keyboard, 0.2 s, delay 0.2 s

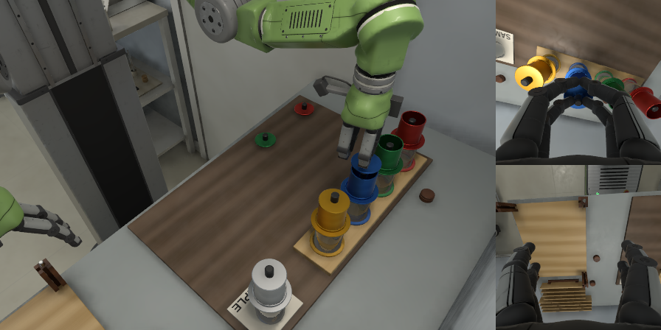R -348 488 276, 0 100 0, 70 0 72, 126, tips 18 -74 147, 18 74 147, -18 74 147, -18 -74 147. L 171 509 496, 0 100 0, 47 0 88, 0, tips 18 8 145, 18 -6 144, -18 -13 147, -18 13 146. Base. Camera 702, -4 73 68, 100 5 0

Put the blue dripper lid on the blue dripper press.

L> f8
